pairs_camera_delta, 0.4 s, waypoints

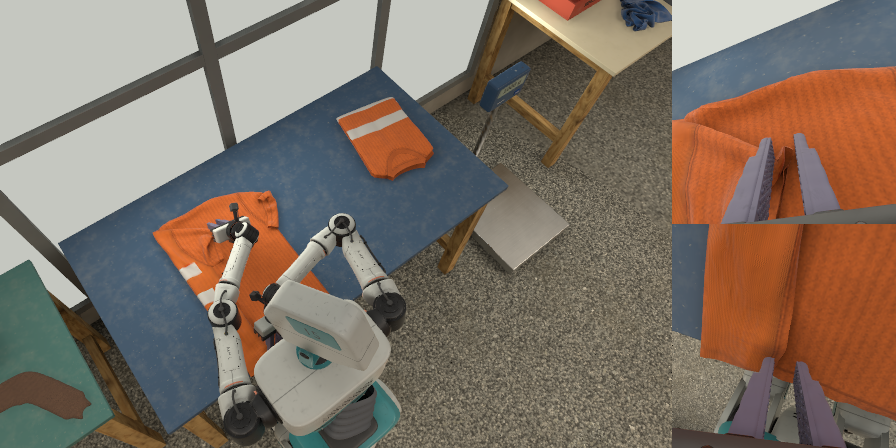R -197 398 1669, -9 73 67, 72 -42 56, 22. L -440 1 1879, -59 -12 80, 77 -38 52, 22. Base. Camera 1684, 3 -49 -87

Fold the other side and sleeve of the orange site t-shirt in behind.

R: position x=+8 y=-36 z=-26 rotation rx=+2.5 ry=+0.0 rz=+0.7 | L: position x=+3 y=-11 z=-37 rotation rx=+0.9 ry=+1.6 rz=+0.3 | base forward=+0 left=+0 turn_left=+0.0
